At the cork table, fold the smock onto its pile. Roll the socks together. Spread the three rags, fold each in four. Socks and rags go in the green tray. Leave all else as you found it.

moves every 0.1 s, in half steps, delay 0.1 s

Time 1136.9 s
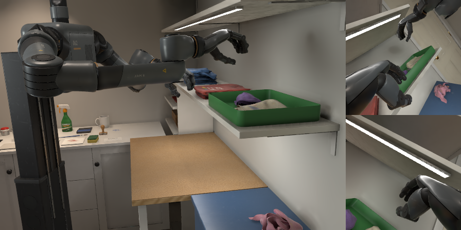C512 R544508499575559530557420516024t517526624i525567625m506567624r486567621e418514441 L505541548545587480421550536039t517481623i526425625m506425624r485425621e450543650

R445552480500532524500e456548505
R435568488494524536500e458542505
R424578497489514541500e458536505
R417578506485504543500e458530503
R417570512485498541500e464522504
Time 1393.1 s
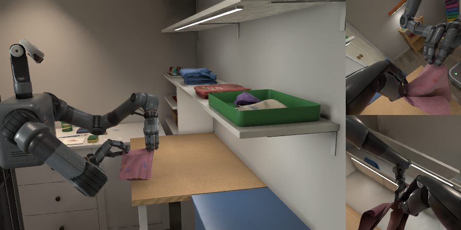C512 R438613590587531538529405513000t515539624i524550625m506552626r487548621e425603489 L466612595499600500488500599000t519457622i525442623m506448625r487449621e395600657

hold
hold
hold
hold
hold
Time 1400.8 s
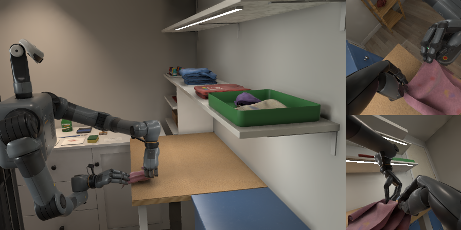C512 R439647588592528526538438431000t515539623i524550625m506552627r487548621e382634508 L465644592501587550503450587000t519456621i525442623m506448625r487450621e404593650

R504516466510500501500 L504512466504500498500
R502512474508500501500 L502510472
R501510480506500500500 L501508480
R501506484504500500500 L501504486502502500500
R501504492 L501502492
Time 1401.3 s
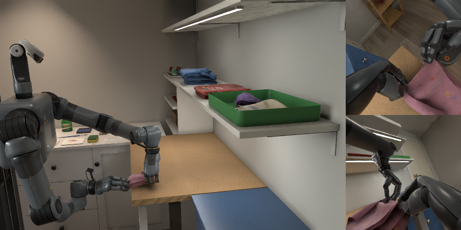C512 R439650580592527529539444427000t515539623i524550625m506552627r487548621e381635501 L466647584501585552503448585000t519456621i525442623m506448625r487450621e407594643

hold
R498500500
hold
hold
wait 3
L500500502
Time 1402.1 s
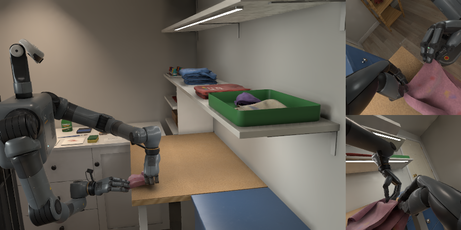C512 R439650580592527529539445426000t515539623i524550625m506552627r487548621e380635500 L466647584501585553503447585000t519456621i525442623m506448625r487450621e408594642

R500496506498500500500 L500496506498500500500
R499490510492500497500 L501492510496500498500
R499484516486498497500 L501486518494502498500
R499480522484498495500 L498482524492504499500
R498474528480498495500 L498476530490504501500
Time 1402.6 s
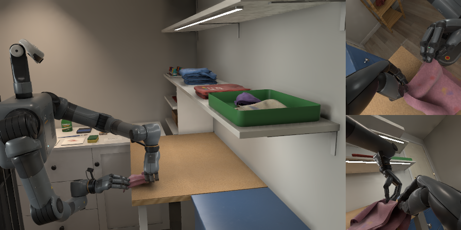C512 R439648582592527527538439431000t515539623i524550625m506552627r487548621e381634501 L466645587503587550503450587000t519456621i525442623m506448625r487450621e407594645

R500468532476496494500 L498472534490504501500
R500466532476494492500 L500468534490506501500
R500464530478494493500 L500466534490506501500e488482533
R500464530478494495500 L500464532488506501500
R500464532478494495500 L502464532488508501500
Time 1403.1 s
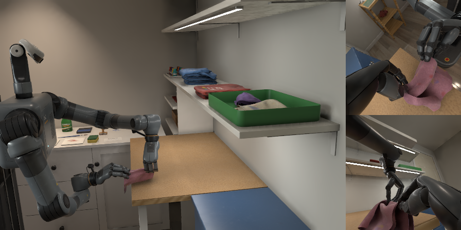C512 R439639591593527525536424447000t515539623i524550625m506552627r487548621e386633505 L466637595504591541508459591000t519456621i525442623m506448625r487450621e403592654

R500466530480494493500 L502466532490508501500
R502466530480494493500 L502466534490508501500
R502466530480494495500e527490512 L502466534490508503500
R500464532480494495500 L502464534492508503500
R500464530480494495500 L502464534492508501500
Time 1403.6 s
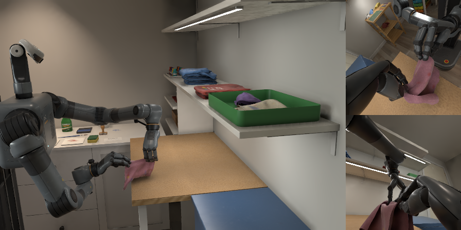C512 R440630599593526525534413465000t514539623i524550625m506552627r487548621e392631508 L466627604506595531516469594000t519456621i525442623m506448625r487450621e399588660

R500464530482492495500 L502464532492508501500
R500464528482492495500 L500466532492508503500
R502464528482492495500 L502464530492508503500
R502466530482492497500 L502466532492508503500
R502466532482492497500 L502468534492508501500
